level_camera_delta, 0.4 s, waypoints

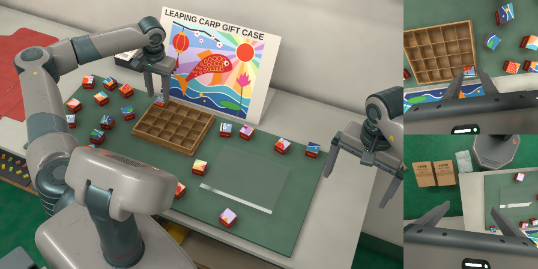R 351 870 598, 0 100 0, -78 0 62, 128. L -154 1049 1094, 0 100 0, -91 0 42, 48. Base. Camera 1921, -1 75 66, 100 1 0

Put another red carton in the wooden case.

R500500500 L391479548500481500500 B500500500
